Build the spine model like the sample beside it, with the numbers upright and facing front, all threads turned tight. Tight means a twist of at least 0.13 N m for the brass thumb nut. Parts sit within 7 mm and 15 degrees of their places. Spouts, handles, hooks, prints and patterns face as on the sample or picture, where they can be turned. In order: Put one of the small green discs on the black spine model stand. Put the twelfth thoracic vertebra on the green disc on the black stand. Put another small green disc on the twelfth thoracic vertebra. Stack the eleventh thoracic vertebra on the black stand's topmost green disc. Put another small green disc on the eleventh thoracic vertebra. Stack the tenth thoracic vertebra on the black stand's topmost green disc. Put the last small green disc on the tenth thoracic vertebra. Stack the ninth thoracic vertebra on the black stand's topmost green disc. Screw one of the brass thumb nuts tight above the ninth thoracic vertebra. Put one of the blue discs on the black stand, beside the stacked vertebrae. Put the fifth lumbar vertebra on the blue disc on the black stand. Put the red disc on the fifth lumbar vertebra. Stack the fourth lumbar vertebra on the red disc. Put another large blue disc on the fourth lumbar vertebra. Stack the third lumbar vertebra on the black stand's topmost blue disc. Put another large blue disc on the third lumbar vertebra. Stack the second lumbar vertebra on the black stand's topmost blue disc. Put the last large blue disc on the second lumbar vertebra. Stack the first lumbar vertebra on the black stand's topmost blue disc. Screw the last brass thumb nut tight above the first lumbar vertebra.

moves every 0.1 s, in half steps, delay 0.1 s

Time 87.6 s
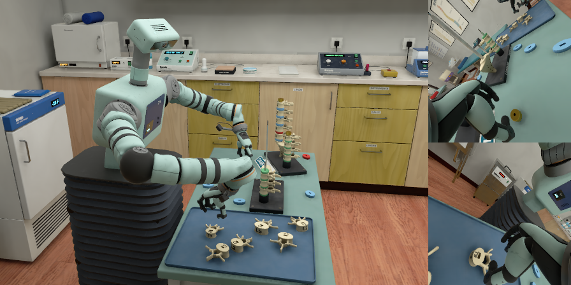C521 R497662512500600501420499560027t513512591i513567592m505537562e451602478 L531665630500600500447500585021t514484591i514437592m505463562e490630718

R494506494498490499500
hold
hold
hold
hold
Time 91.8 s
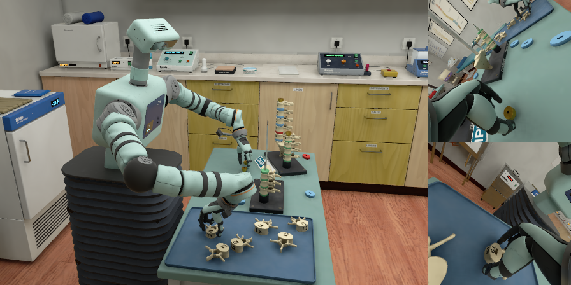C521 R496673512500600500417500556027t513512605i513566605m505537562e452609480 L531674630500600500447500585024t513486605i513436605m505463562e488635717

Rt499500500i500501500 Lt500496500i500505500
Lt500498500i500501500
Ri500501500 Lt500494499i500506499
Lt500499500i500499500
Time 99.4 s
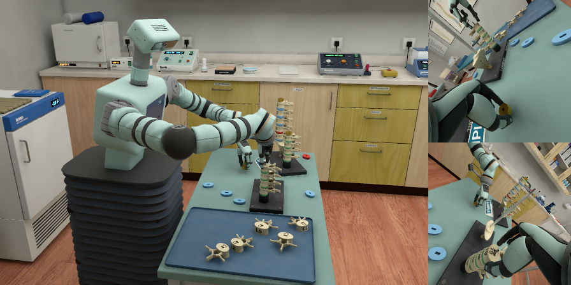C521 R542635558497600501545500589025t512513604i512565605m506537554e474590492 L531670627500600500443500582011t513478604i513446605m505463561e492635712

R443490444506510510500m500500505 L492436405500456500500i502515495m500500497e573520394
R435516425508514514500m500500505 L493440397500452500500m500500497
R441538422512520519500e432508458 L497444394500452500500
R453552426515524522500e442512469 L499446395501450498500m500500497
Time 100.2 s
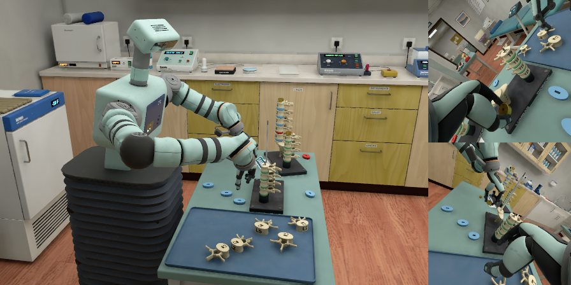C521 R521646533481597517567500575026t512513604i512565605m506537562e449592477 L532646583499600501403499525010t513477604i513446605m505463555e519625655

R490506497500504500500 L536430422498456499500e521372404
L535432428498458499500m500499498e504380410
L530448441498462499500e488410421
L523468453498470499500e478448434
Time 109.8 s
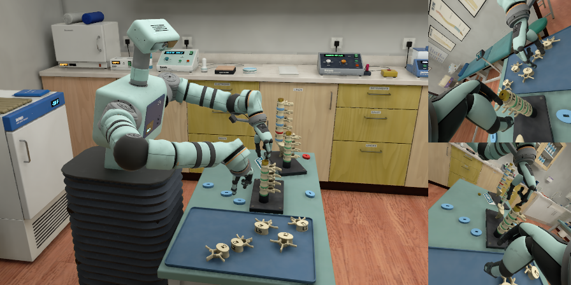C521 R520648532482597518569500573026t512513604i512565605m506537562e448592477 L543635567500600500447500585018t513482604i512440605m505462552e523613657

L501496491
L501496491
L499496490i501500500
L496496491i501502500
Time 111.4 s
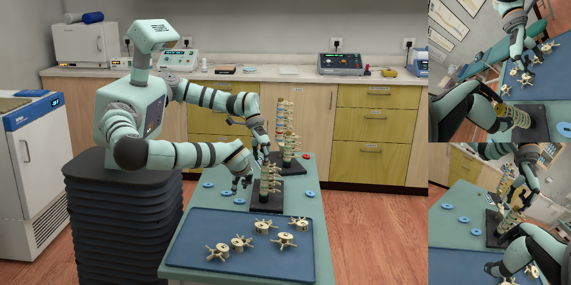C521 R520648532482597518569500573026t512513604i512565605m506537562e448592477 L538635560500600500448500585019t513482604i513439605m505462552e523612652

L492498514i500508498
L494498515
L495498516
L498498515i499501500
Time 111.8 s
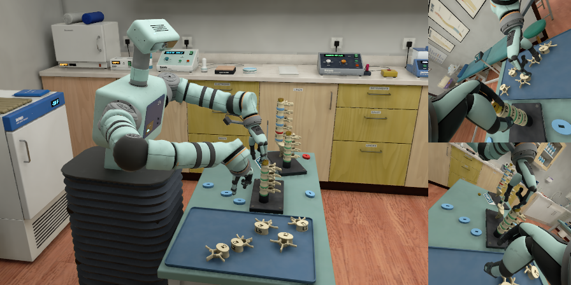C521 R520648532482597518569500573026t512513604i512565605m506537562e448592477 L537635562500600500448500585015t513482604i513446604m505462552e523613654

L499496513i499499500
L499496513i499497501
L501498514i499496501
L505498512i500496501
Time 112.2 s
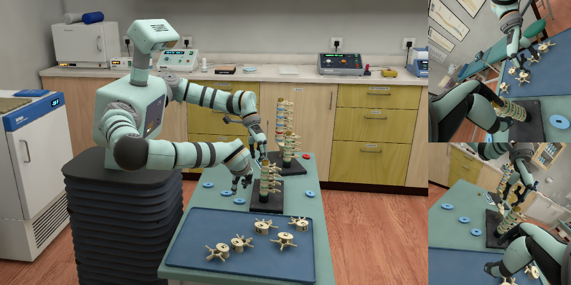C521 R520648532482597518569500573026t512513604i512565605m506537562e448592477 L537635565500600500448500585015t513482604i513445604m505462552e523613656

L507496511i500496501
L508496509i500495501
L509498508i499494501
L510500506
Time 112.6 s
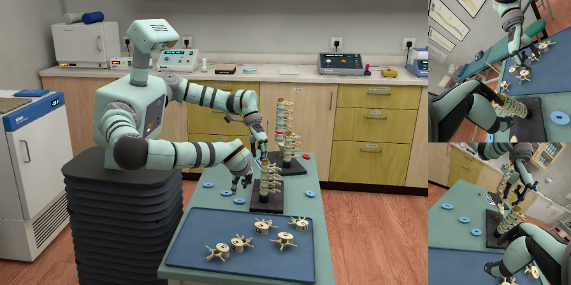C521 R520648532482597518569500573026t512513604i512565605m506537562e448592477 L538635567500600500448500585016t513482604i513444605m505462552e523613658

L510500503i499494500
L511498502i499493500
L512498500i499492501
L509498496i499492501
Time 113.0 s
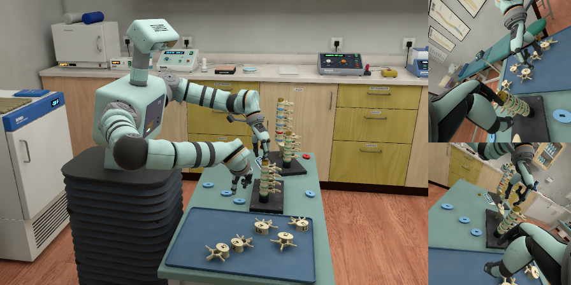C521 R520648532482597518569500573026t512513604i512565605m506537562e448592477 L541635567500600500448500585016t513482604i513444604m505462552e523613658

L508498493i499491501
L507500492i499491501
L503498490i499492501
L501498487
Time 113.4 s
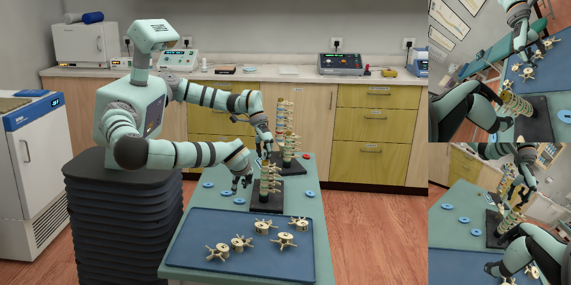C521 R520648532482597518569500573026t512513604i512565605m506537562e448592477 L543635566500600500447500585018t513482604i512439605m505462552e523613656

L500496488
L499496490i501499500
L495496493i501504500
L495496493i501505500m500501502
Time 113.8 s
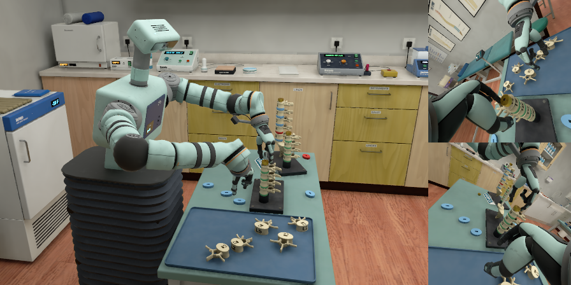C521 R520648532482597518569500573026t512513604i512565605m506537562e448592477 L543635563500600500448500585021t513482604i512434605m505462552e523612654

L495496493i501506500
L491498495i501505499
L489498496i501505499m500500501
L486496496i501505499
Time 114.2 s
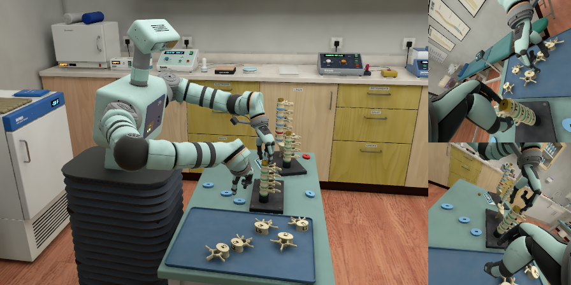C521 R520648532482597518569500573026t512513604i512565605m506537562e448592477 L543636561500600500447500585019t513482604i512438605m505463554e523612652

L483496497500502500500i501506499
L484496500
L485496503i501508499
L485496505
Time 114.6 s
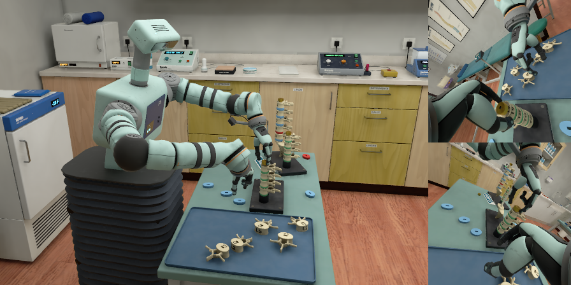C521 R520648532482597518569500573026t512513604i512565605m506537562e448592477 L540636560500600500448500585019t513482604i512437605m505463555e523612651

L486496508i502509499
L487496511i502510499
L489496512
L492498514i500508499
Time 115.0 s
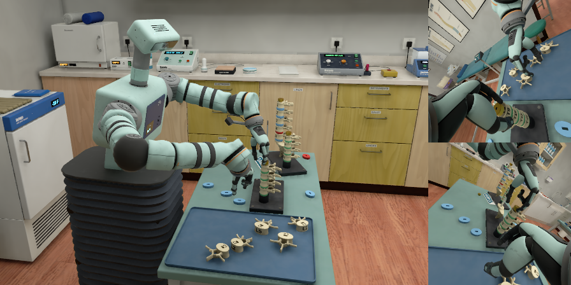C521 R520648532482597518569500573026t512513604i512565605m506537562e448592477 L538635561500600500448500585018t513482604i514440605m505463555e523612652

L494498515
L496498514
L497498512i499499500
L499496513i499496500
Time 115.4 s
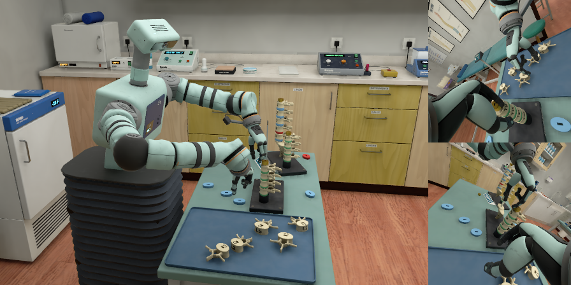C521 R520648532482597518569500573026t512513604i512565605m506537562e448592477 L537636563500600500448500585014t513482604i514447604m505463555e523613655

L499496513i499495500
L502496513i499494501
L506496513i499495501
L507498511i499495501
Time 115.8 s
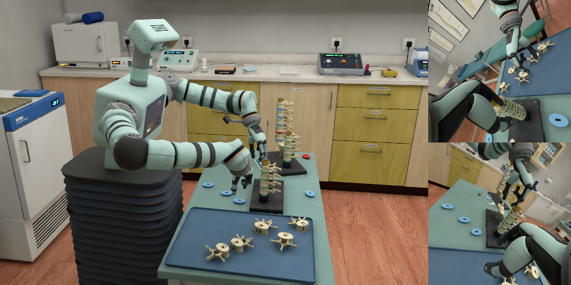C521 R520648532482597518569500573026t512513604i512565605m506537562e448592477 L537635566500600500448500586016t513482604i513444604m505463555e523613657

L507498508i499495501
Li499494501
Li499494501
hold
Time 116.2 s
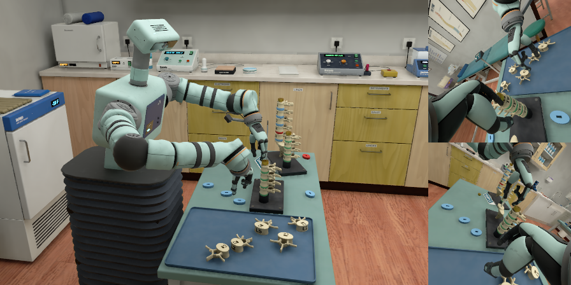C521 R520648532482597518569500573026t512513604i512565605m506537562e448592477 L538635567500600500448500586016t513482604i513443605m505463555e523613658

Li499493500
L498500503
L496500507i498492500
L494496510
L493488512i499494501
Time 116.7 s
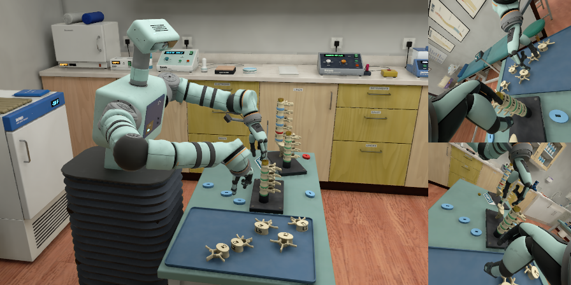C521 R520648532482597518569500573026t512513604i512565605m506537562e448592477 L537635568500600500448500585019t513482604i512437605m505463555e523613659

L494478506500482500500i500497501
L502472492500446500500i501503500m500500503e503468467
L508476482500420500500t500501501i501505500m500500505
L512486479501410498500m500500505
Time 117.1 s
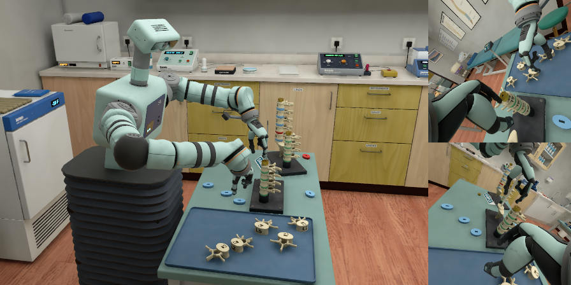C521 R520648532482597518569500573026t512513604i512565605m506537562e448591477 L538631566499600500421499562019t513482604i512437605m505463557e524606653

L512494479501408498500m500500505
L512496479500408500500m500501503
L514498480501408498500m500500502
L511496481501410498500m500500501
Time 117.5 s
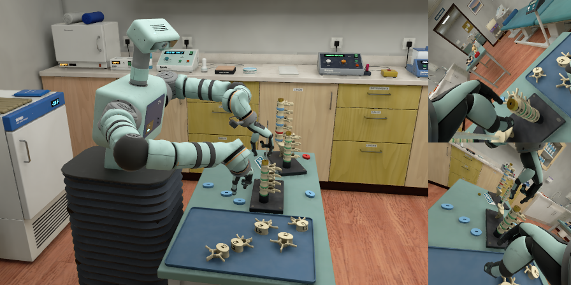C521 R520648532482597518569500573026t512513604i512565605m506537562e448592477 L542631561499600501400499496019t513483605i513439605m505464562e521593635

L508494486499428497500
L503494495499464497500
hold
hold
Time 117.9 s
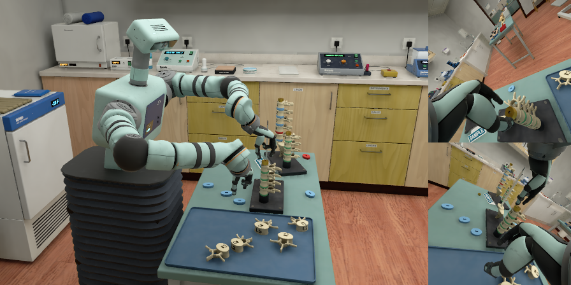C521 R520648532482597518569500573026t512513604i512565605m506537562e448592477 L543630559500600501407500464019t513483605i513439605m505464562e516587626

L498496503498500499500
hold
hold
hold
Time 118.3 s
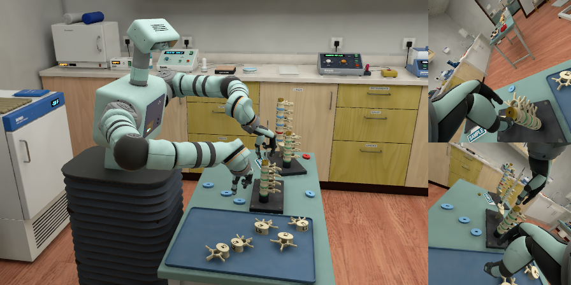C521 R520648532482597518569500573026t512513604i512565605m506537562e448592477 L543630559500600500407500463019t513483605i513439605m505464562e516587626

L498498503
Lt500502500i501496501m500500503
Lt500510501i501488501m499498516
Lt500520501i503481501m498481535
Lt500525499i506477499m499460540
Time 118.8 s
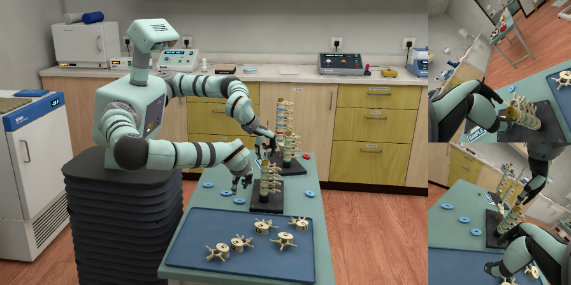C521 R520648532482597518569500573026t512513604i512565605m506537562e448592477 L543630559500600500407500464027t513487605i513432607m505464571e516587626

Lt500520498i504484498m499449528
Li505490498m502466511
Lm502479501
Lm501492499
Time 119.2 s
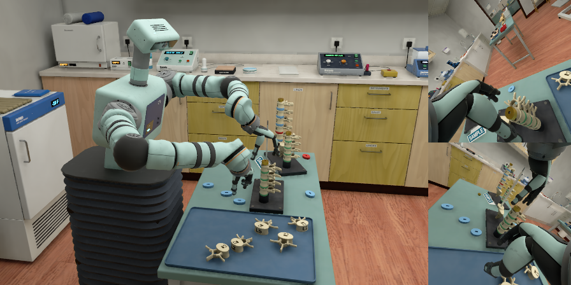C521 R520648532482597518569500573026t512513604i512565605m506537562e448592477 L543630559500600500407500464081t513510603i519413605m505415606e516587626

Lt500498500i501502500m500501499
L498500503t500492501i500508500m500509499
L498506503t500487501i500511500m500511499
L496508502t500485501m500512500
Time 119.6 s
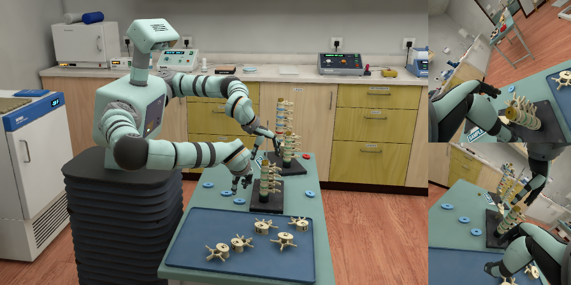C521 R520648532482597518569500573026t512513604i512565605m506537562e448592477 L543631559500600500407500464075t513506604i520418606m505418605e516588626

L496508502t500487500i500509499m500512500
L498508503t500487500i500511500m500512500
L498508503t500487500i500512500m500512500
L498508503t500488500i500512500m500512500
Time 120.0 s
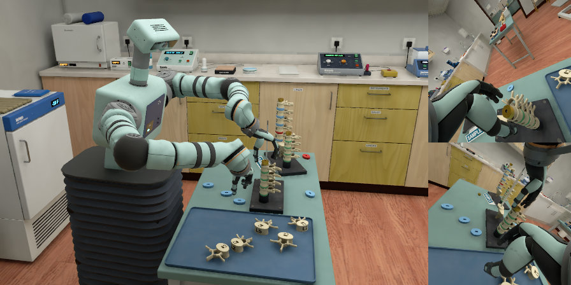C521 R520648532482597518569500573026t512513604i512565605m506537562e448592477 L543634559500600500407500464046t513490605i520431605m505432605e516589626

L498508503t500490500i500512500m500512500
L498506503t500490500i500512500m500512500
Lt500490500i500510500m500505500
Lt500496500i500506500m500505500
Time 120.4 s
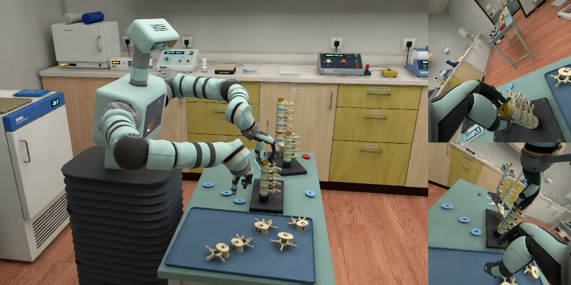C521 R520648532482597518569500573026t512513604i512565605m506537562e448592477 L543636559500600500407500464020t513478605i520445606m505446605e516591626

Lt500494498i499503499m500504498
Lt501483494i498508497m500509496
Lt502478492i498510496m500511495
Lt502478492m500510496
Lt502478492i499512496m499511496
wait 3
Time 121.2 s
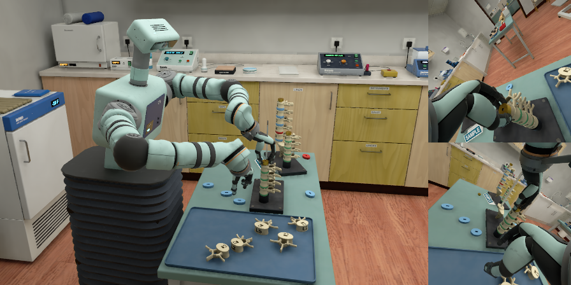C521 R520648532482597518569500573026t512513604i512565605m506537562e448592477 L543636559500600500407500463016t513476604i521447605m504448605e516591626

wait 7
L496496502500510500500
L497496501500542500500
L499496502499568502500
L498496503499576502500t500476490i497513495m501512494
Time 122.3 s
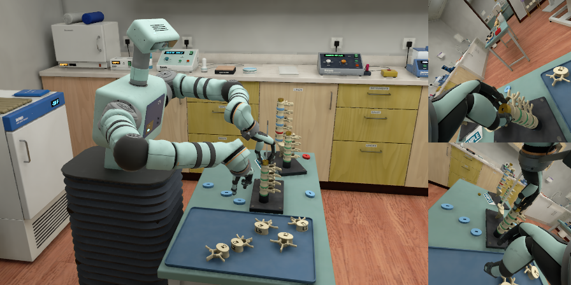C521 R520648532482597518569500573026t512513604i512565605m506537562e448592477 L543636559500600500400500491015t516476604i521447605m504448605e520595632

L498496503500576500500t498475490i497513495
L497496501500574500500t495476491m501511495
L497496501498572499500t495474489i498515495m500511495
L496494500498570499500t493471487i498517494m500512494
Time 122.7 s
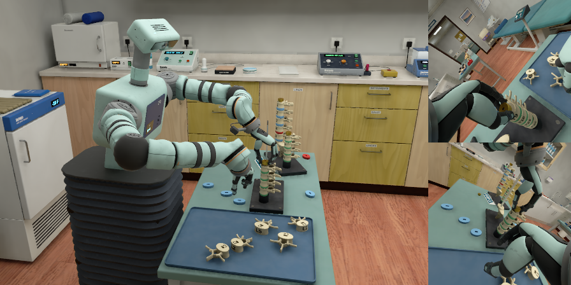C521 R520648532482597518569500573026t512513604i512565605m506537562e448592477 L543636560500600501408500540014t521475604i520447605m505450605e523603645

L494494499500568500500t490471487m500510494
L493494496499564502500t487474488m500508495
L492494498499560502500t485476490i497517494
L495494501500554500500t483479491i497514495
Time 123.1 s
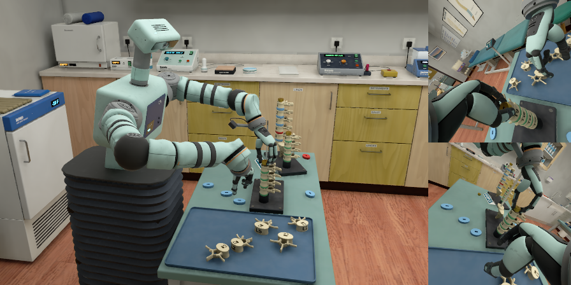C521 R520648532482597518569500573026t512513604i512565605m506537562e448591477 L543636559500600500438500578011t524472603i521448606m505450605e524607651

L497494505500548500500t483481492i498511495
L504496509500540500500t486484493i499506497m500511495
L507496511500530500500t487486494i500503499m500512495
L508496509502516501500t496486494i499503499m500510496
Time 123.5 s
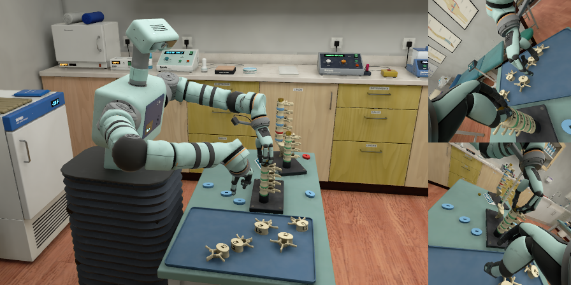C521 R519648532482597518569499573026t512513604i512565605m506537562e448592477 L541636558500600499470501595006t519469603i519454603m505447605e523610652

L501498505500498500500
L500498504
hold
hold
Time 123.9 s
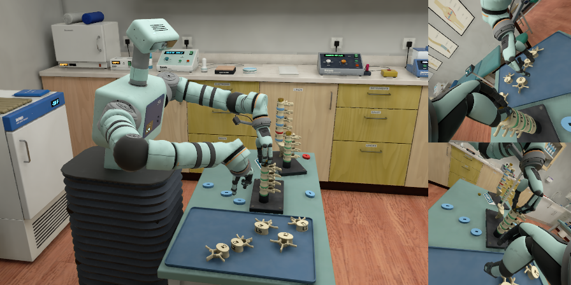C521 R520648532482597518569500573026t512513604i512565605m506537562e448592477 L542636558501600498469502595005t521468602i519453604m505447605e523610652

L501498505502500501500
hold
L498496503500500500500
hold
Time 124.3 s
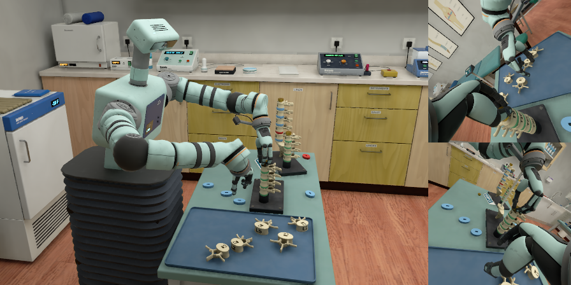C521 R520648532482597518569500573026t512513604i512565605m506537562e448592477 L541636558501600498470502595005t521468602i519454603m505448605e523610652

L500498504t495487495i499506498m499512495
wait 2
Lt495490496i500503499m500510496
Lt493500500i501495501m500502498
Lt492512502i501486502m501493500
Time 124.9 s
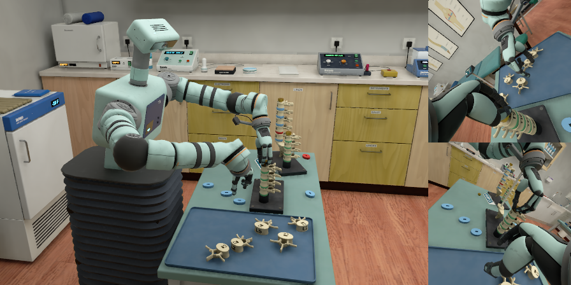C521 R520648532482597518569500573026t512513604i512565605m506537562e448592477 L541636558501600498470502595004t521467602i519454603m505448605e523610652

Lt492516502i501484502m500490500
Lt491516501m501490500
Lt492513500m500494500
Lt497505500m500498500
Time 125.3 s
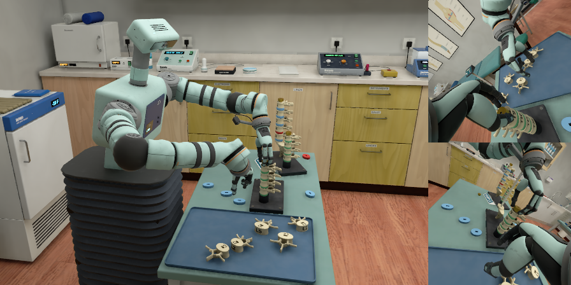C521 R520648532482597518569500573026t512513604i512565605m506537562e448592477 L542636558501600498470502595030t513482604i520440605m505439605e523610652

Lt500500501
Lm500501500
hold
hold
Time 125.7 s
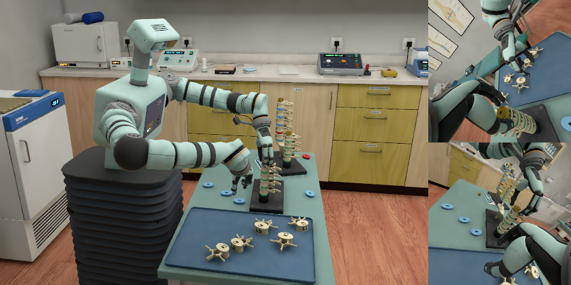C521 R520648532482597518569500573026t512513604i512565605m506537562e448592477 L542636558501600499470502595033t512484605i520439605m505438605e523610652

Lt501499500
hold
L499496502502482501500
L502496504503452502500
L501494505502434501500
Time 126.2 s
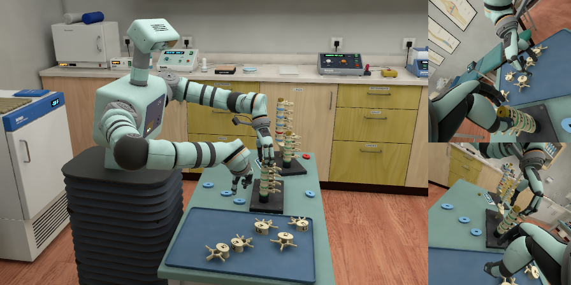C521 R520648532482597518569500573026t512513604i512565605m506537562e448592477 L542636558500600500454500589032t513483605i520439605m505438605e523608651

L500494504500428500500
L501496503500426500500
L502496504501426498500
L501494505500426500500
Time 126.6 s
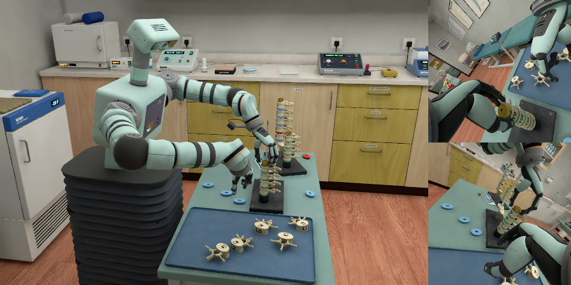C521 R520648532482597518569500573026t512513604i512565605m506537562e448592477 L543636559500600501414500551032t513483605i520439605m505438605e523602645

L500494504500426500500
L501496503501444498500
L499496502501474498500
hold
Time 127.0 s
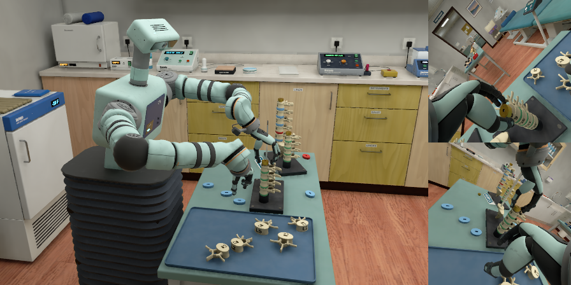C521 R520648532482597518569500573026t512513604i512565605m506537562e448592477 L543635559500600501401500513032t513483605i520439605m505438605e521597637

hold
L498496503497500501500t500496500i500503500m500502500
L496498502t500490500i500509500m500508500
L496498502500502500500t500495499i500505500m500504500
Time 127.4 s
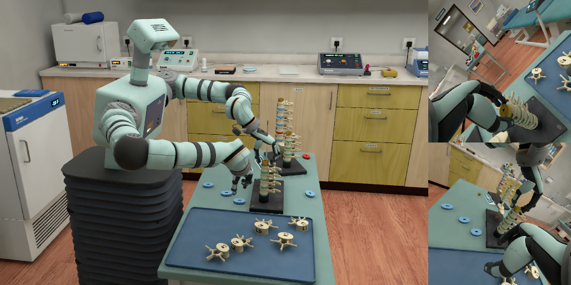C521 R520648532482597518569500573026t512513604i512565605m506537562e448592477 L543635559500600500401500513027t513480605i520441606m505441605e521597637

L496498502500502500500t501490498i499505499m500505499
Lt502481493i499508497m500507497
Lt503471487i498513495m499512494
Lt503471487i498513495m499512494
